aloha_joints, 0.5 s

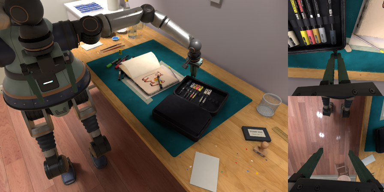R joints 129 3 -99 69 -51 98 -114, 410 22 1141, 0 0 -100, 0 100 0, 80. L joints 52 98 -84 67 88 -61 85, 210 752 807, -11 28 -95, -93 -36 1, 8. Torso joints 307. Camera 883 25 1510, -64 37 -68, 50 87 0
[0.913, 1.706, -1.468, 1.173, 1.544, -1.064, 1.491, 0.09, 2.253, 0.052, -1.730, 1.207, -0.892, 1.711, -1.993, 1.00, 0.307]

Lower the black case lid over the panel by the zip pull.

[1.077, 1.831, -1.246, 1.300, 1.606, -1.441, 1.425, 0.09, 2.253, 0.052, -1.730, 1.208, -0.893, 1.710, -1.994, 1.00, 0.307]
